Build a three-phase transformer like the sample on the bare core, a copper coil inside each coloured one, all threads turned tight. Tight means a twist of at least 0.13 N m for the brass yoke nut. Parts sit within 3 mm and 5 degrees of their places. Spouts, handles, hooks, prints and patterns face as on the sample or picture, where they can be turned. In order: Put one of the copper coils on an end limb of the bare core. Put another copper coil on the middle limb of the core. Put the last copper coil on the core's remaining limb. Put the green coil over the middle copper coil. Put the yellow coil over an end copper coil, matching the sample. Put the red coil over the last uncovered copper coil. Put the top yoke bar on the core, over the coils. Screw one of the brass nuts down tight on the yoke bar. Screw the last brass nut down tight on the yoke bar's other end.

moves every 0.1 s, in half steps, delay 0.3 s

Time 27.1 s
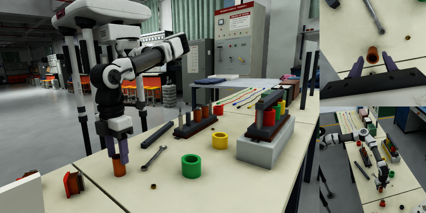C514 R465570365500600500572500430054e518491437

hold
R500500500
R500500500500500500460
R500500500500500500460
R500500500500500500460
hold
R500500500500500500460
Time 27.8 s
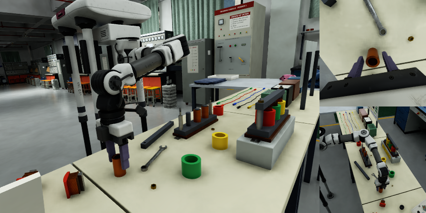C514 R465572365500600500572500430054e518491436

R500500500500500500464
hold
hold
hold
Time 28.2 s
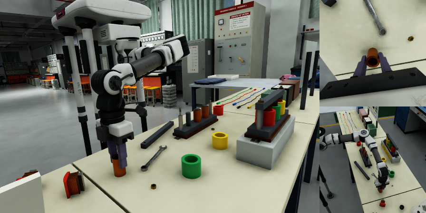C514 R465571365500600500572500430034e518491436

hold
R504486504
R511468512
R529450531
R545440551
R560442568
R565448575
R569456579
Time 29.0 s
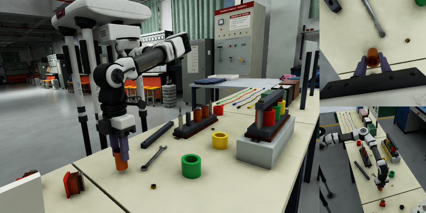C514 R469565370500600500572500430034e524486443

R571458580
R571460580
R571462580
R571462580
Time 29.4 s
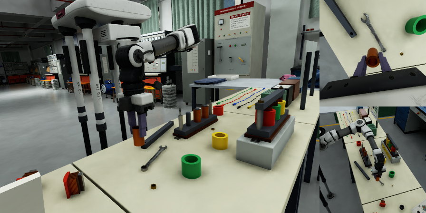C514 R481555383500600499572500430034e533480456

R571462580
R571462577
R571462580
R571464580
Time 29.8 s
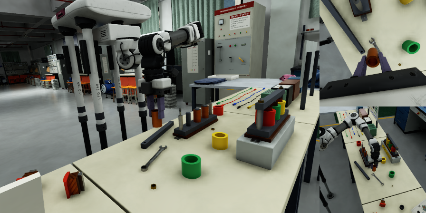C514 R496547399500600499572500430034e541474477

R571468580
R572480581e500506605
R572498578e497514599
R554526562
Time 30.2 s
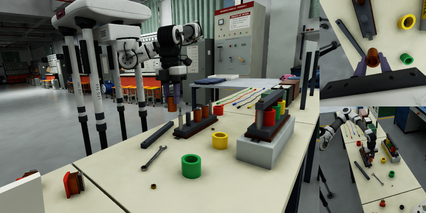C514 R512539418500600500572500430034e545469505

R535546539
R515544516
R504528504
R500510500
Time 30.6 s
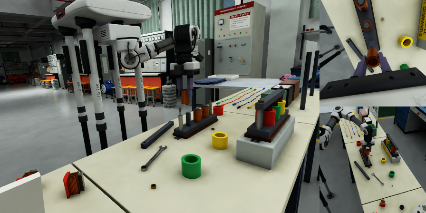C514 R524539431500600500572500430034e544472520

hold
hold
hold
hold
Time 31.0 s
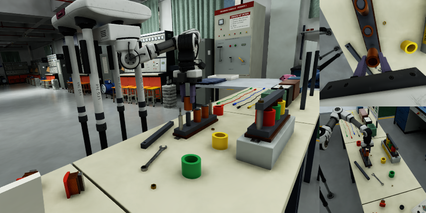C514 R526546433500600500572500430034e545475521

R500506500
R500514500
R499516501
R500512500
R500512500
R500516500
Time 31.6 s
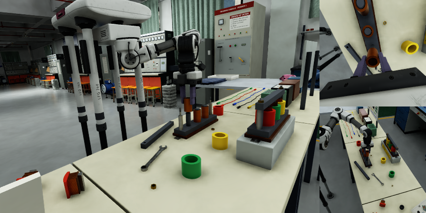C514 R526548433500600500572500430034e545476521

R500526500
R500536500
R500546500
R500550500
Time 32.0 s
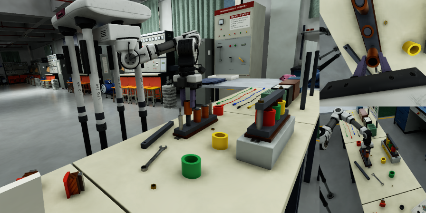C514 R526551433500600500572500430034e545477521

R500544500
R500532500
R500516500
R500506500
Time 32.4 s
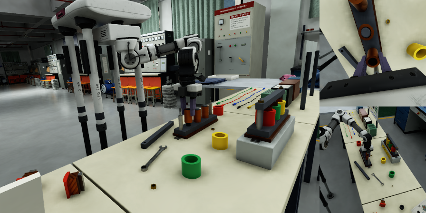C514 R526562433500600500572500430034e547483519

hold
hold
R500502500500500500513
hold
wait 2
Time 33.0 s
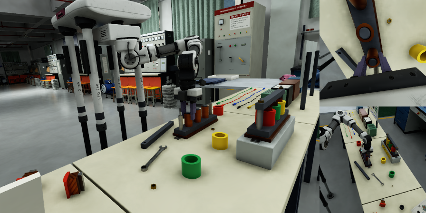C514 R526564433500600500572500430034e547484519

hold
hold
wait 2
R500480500
R499458499500500500525
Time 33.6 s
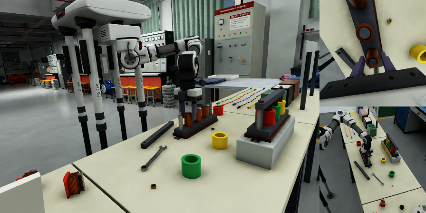C514 R526564433500600500572500430047e547484519

R498430490
R497416476
R493424448
R490446421
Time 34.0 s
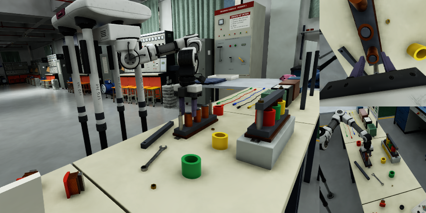C514 R526556433500600500572500430054e546480519

R486478402
R486502396
R486516393
R487518392
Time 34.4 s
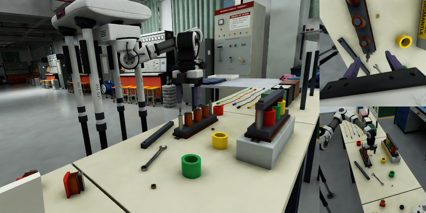C514 R524545418500600500572500430072e546475506

R486520393
R486520393
R486520393
R486520393
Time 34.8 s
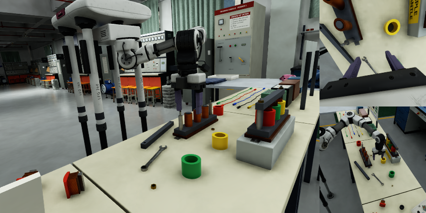C514 R521548396500600500572501430072e545478483

R487524394
R489530399
R491542417
R494548438
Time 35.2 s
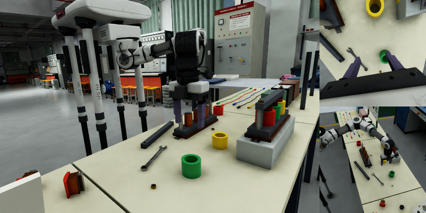C514 R518552374499600500572501430072e537484462

R498542466
R499528486
R501512496
R500506500
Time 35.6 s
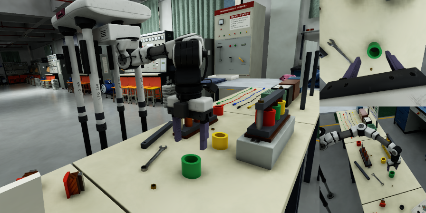C514 R516560361499600501572501430072e530490450

R501502501
hold
hold
hold
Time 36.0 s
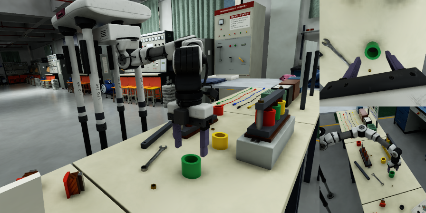C514 R516562360500600500572500430072e530491449

R500514500
R500530500
R501546501
R501550501
R500542500
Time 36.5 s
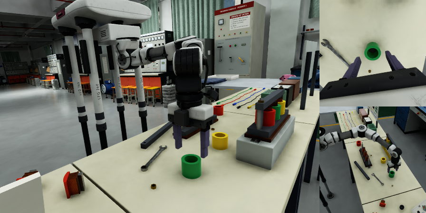C514 R516564360500600500572500430072e530492449

R500528500
hold
R500504500
hold
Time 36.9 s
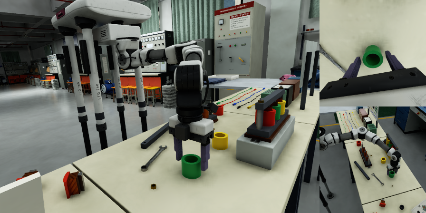C514 R516573360500600500572500430072e530497449

hold
R500500500500500500460
R500500500500500500460
R500500500500500500460
R500500500500500500460
R500500500500500500460
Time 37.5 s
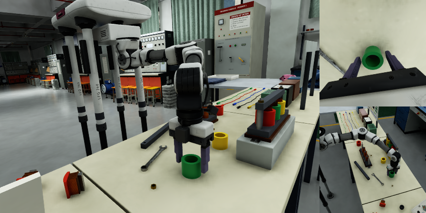C514 R516574360500600500572500430068e530497449

R500500500500500500490
R500500500500500500490
R500500500500500500490
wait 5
R502486510
R505472521
R514456550
R520452577
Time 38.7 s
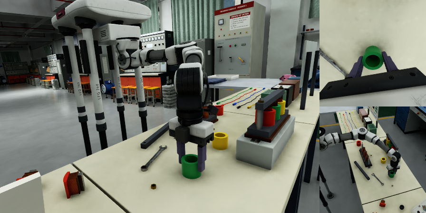C514 R516574360500600500572500430053e530497449

R525454595500500500500
R524458602
R525462606
R527464608
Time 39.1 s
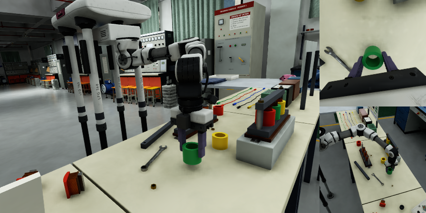C514 R520565372500600499572499430053e539489463

R527466608
R527466608
R527466608
R528466606
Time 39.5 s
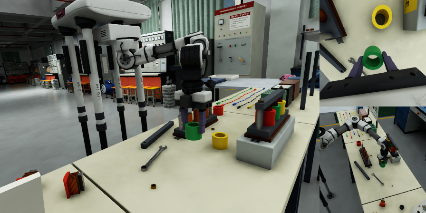C514 R525558394500600499571499430053e546482484

R527466608
R527466608
R527470608
R527474605e477490612
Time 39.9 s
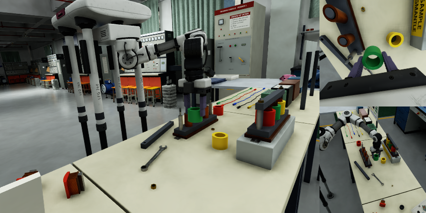C514 R530552413500600499571499430053e547478501

R523486594
R518500576
R511512545
R504516517
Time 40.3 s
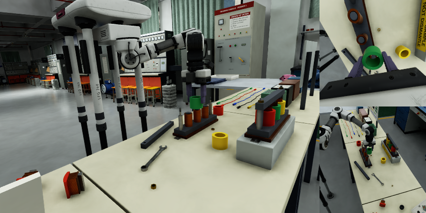C514 R536545437500600499571499430053e542474530

hold
R500504497
hold
hold
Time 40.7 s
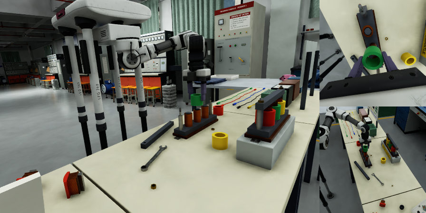C514 R538547446500600500571500430053e541475535

hold
R500508500
R500518500
R500520500
R500514500
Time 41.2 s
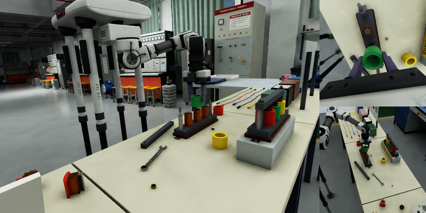C514 R538548445500600500571500430053e541475535

R500512500
R500514500
R500526500
R500536500
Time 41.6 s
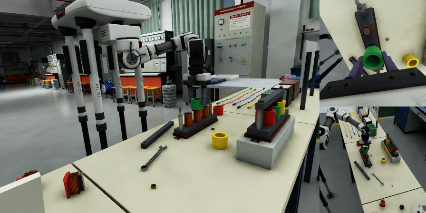C514 R538551445500600500571500430053e542477535

R500546500
R500552500
R500544500
R500532500
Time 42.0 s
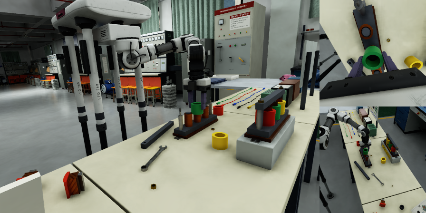C514 R538559445500600500571500430053e543481534

R500516500
R500508500
hold
hold
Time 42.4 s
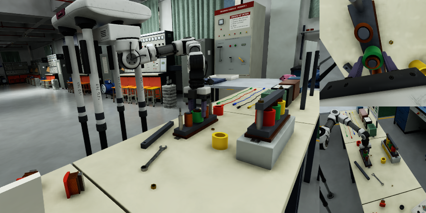C514 R538566445500600500571500430053e544484533

R500500500500500500513
hold
hold
hold
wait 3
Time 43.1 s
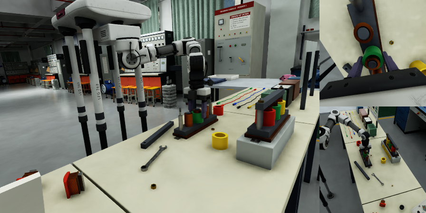C514 R538566445500600500571500430063e544484533

hold
R500480500
R501456499500502500506
R503430484
R508422464500500500500
R513450431
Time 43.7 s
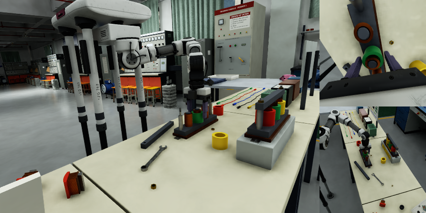C514 R538564445500600500571500430066e543482533

R519492407
R523522391
R524530390
R521532390
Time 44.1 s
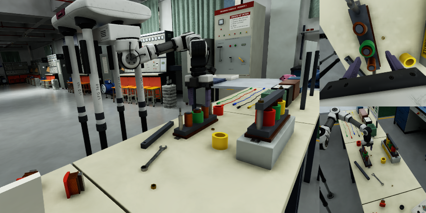C514 R540552435500600500571500430072e545478522

R521532393
R520530403
R518526417
R513518441
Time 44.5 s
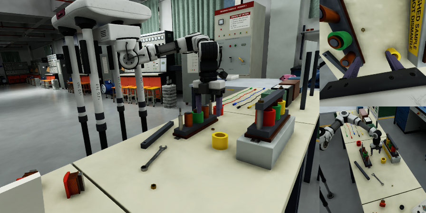C514 R544556415500600500571500430072e548482505

R508510464
R505504486
hold
hold
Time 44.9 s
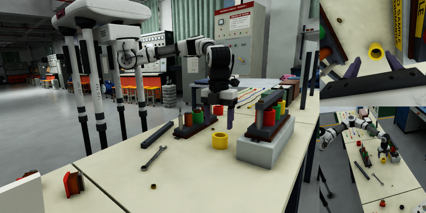C514 R547561398500600500571500430072e547488488

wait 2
R500514500
R500530500
R500546500
R500552500
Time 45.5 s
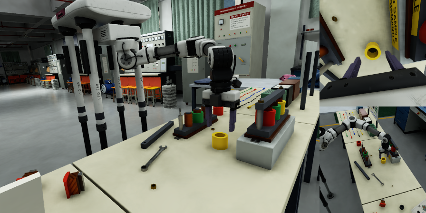C514 R548562396500600500571500430072e547489486

R500542500
R500528500
R500512500
hold
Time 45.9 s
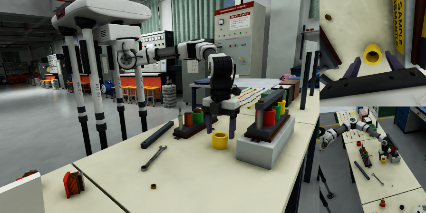C514 R548571396500600500571500430072e547493485

hold
R500500500500500500460
R500500500500500500460
R500500500500500500460
R500500500500500500460
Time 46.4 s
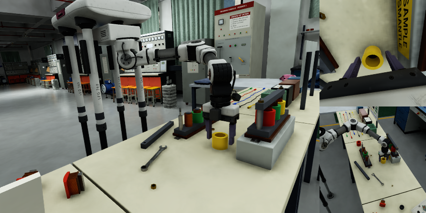C514 R548574396500600500571500430072e547494485

R500500500500500500460
R500500500500500500490
R500500500500500500490
R500500500500500500490
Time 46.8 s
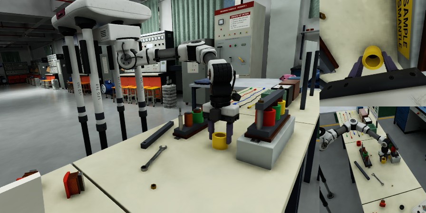C514 R548574396500600500571500430052e547494485

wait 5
R500482503
R499462510
R502438531
R501426555
R504430579
R502442593
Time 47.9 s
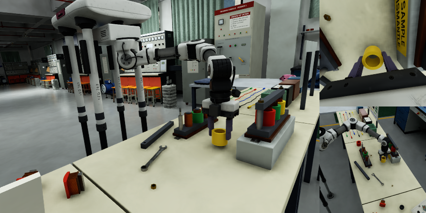C514 R548567399500600500571500430052e548490488

R503454605
R501462609
R503468610
R503472613e477484609
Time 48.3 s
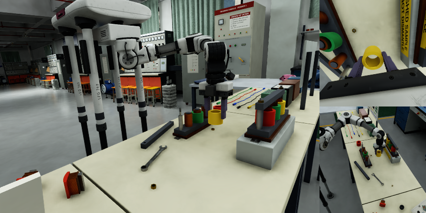C514 R549555417501600499571499430052e548481507

R503474613
R503476610
R502480599
R501488582
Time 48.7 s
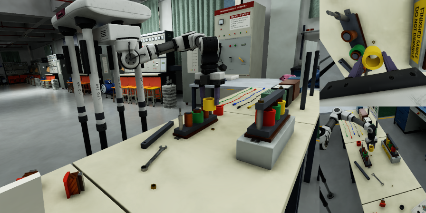C514 R549549440501600499571499430052e543477530

R501502550
R501512520
R501512501
hold
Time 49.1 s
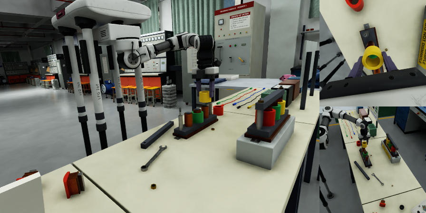C514 R550546457500600500571499430052e536475546

hold
hold
hold
R500508500
R499518501
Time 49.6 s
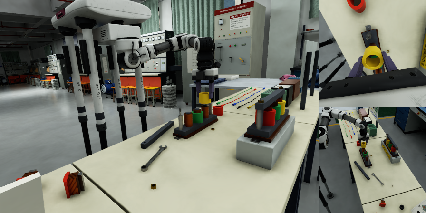C514 R550548457500600500571500430052e536476546

R499520501
R500514500
R500512500
R500514500
R500526500
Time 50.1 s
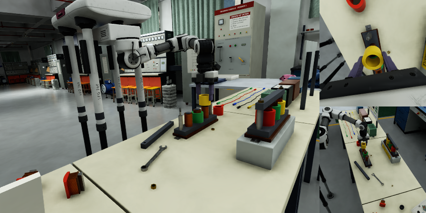C514 R550551457500600500571500430052e537478546

R500536500
R500548500
R500550500
R500544500
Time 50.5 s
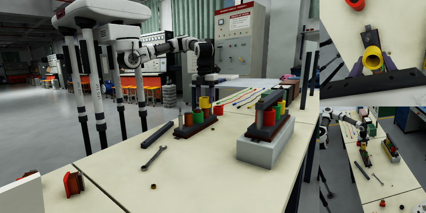C514 R550555457500600500571500430052e538480546

R500532500
R500516500
R500506500
hold
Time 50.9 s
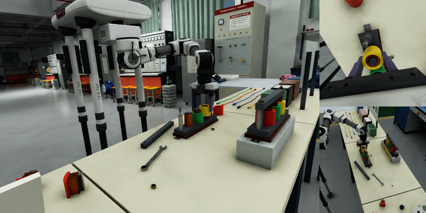C514 R550565457500600500571500430052e539485545

R500500500
hold
hold
R500500500500500500514
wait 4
